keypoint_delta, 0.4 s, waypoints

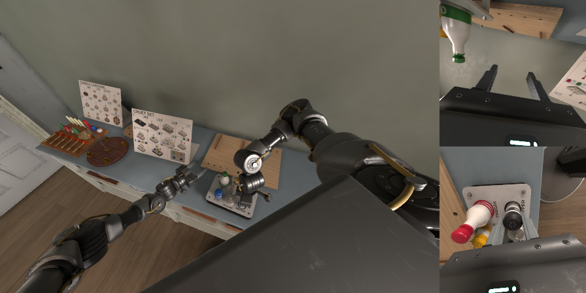R 114 701 260, -1 100 2, -22 2 -98, 36. L -103 672 435, 67 14 73, -73 0 68, 63. Base. Camera 815, 0 76 65, 100 0 0

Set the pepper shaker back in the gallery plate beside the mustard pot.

R501525500491500466506498536 L500500500 B500500500
